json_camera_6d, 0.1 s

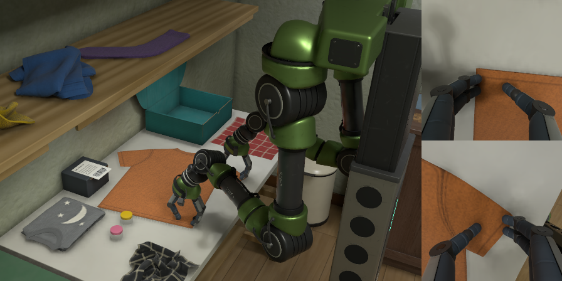R 88 121 1861, -3 87 50, 99 9 -10, 36, tips 0 -27 146, 12 26 146, -12 26 147. L -78 246 1633, -3 87 49, -96 -17 23, 35, tips 0 27 145, 12 -25 146, -12 -25 146. Base. Camera 1040, 3 -87 -49
{"right": {"position": [0.088, 0.121, 1.861], "rotation": [0.136, -0.488, 0.862, 0.990, 0.094, -0.103], "gripper": 0.036, "thumb": [0.000, -0.027, 0.146], "index": [0.012, 0.026, 0.146], "middle": [-0.012, 0.026, 0.147]}, "left": {"position": [-0.078, 0.246, 1.633], "rotation": [-0.286, 0.463, -0.839, -0.958, -0.167, 0.234], "gripper": 0.035, "thumb": [0.000, 0.027, 0.145], "index": [0.012, -0.025, 0.146], "middle": [-0.012, -0.025, 0.146]}, "base": [0.000, 0.000, 0.000]}

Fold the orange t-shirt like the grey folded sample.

{"right": {"position": [0.086, 0.125, 1.863], "rotation": [0.136, -0.488, 0.862, 0.990, 0.093, -0.104], "gripper": 0.028, "thumb": [0.000, -0.021, 0.144], "index": [0.012, 0.022, 0.145], "middle": [-0.012, 0.022, 0.146]}, "left": {"position": [-0.079, 0.248, 1.634], "rotation": [-0.285, 0.462, -0.840, -0.958, -0.168, 0.233], "gripper": 0.028, "thumb": [0.000, 0.020, 0.144], "index": [0.012, -0.021, 0.145], "middle": [-0.012, -0.022, 0.145]}, "base": [0.000, 0.000, 0.000]}
